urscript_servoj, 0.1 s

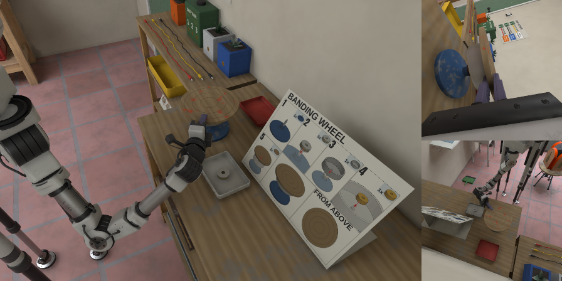R joints 48 28 -49 114 -85 66 44, 743 151 125, 30 95 0, 0 1 100, 10. Torso joints 569. Base. Camera 680 -591 766, 8 70 -71, 99 -12 0
servoj([0.8436, 0.4806, -0.8500, 1.9877, -1.4908, 1.1490, 0.7738])
rq_move(232)
set_torso([0.569])
set_base([0.000, 0.000, 0.0000])

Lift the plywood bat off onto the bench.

servoj([0.8488, 0.5147, -0.8304, 2.0084, -1.4827, 1.1442, 0.8237])
rq_move(255)
set_base([0.000, 0.000, -0.0001])
